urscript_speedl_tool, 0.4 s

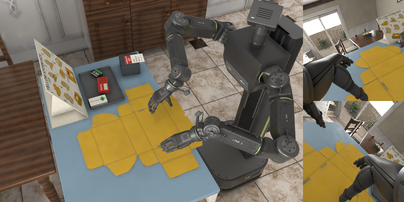R 36 1062 909, 0 100 0, -92 0 -40, 81, tips 13 -10 103, 18 89 104, 3 90 105, -11 90 102, -24 88 86. L 80 1073 727, -33 90 29, 89 20 41, 81, tips 13 10 103, 18 -89 104, 3 -90 105, -11 -90 102, -24 -88 86. Base. Camera 2046, -1 74 67, 100 1 0

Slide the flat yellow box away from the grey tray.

speedl(in_tool([0.000, 0.000, 0.000, 0.00, 0.00, 0.00]), a=5) # right
rq_move(0) # right
set_thumb([0.000, 0.000, 0.000]) # right
set_index([0.000, 0.000, 0.000]) # right
set_middle([0.000, 0.000, 0.000]) # right
set_ring([0.000, 0.000, 0.000]) # right
set_little([0.000, 0.000, 0.000]) # right
speedl(in_tool([0.045, -0.065, 0.000, 0.13, -0.34, 0.23]), a=5) # left
rq_move(0) # left
set_thumb([0.000, 0.000, 0.000]) # left
set_index([0.000, 0.000, 0.000]) # left
set_middle([0.000, 0.000, 0.000]) # left
set_ring([0.000, 0.000, 0.000]) # left
set_little([0.000, 0.000, 0.000]) # left
set_base([0.000, 0.000, 0.000])
